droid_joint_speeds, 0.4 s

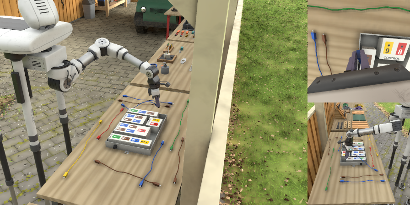R joints -76 109 105 98 79 64 -37, 737 274 108, 18 6 -98, 31 -95 0, 12. Torso joints 683. Base. Camera 1152 -1315 1026, -24 84 -48, 96 28 2

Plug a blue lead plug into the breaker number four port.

[0.16, 0.00, 0.02, -0.13, -0.46, 0.51, -0.20, 1.00, -0.001, 0.000, 0.000, 0.000]
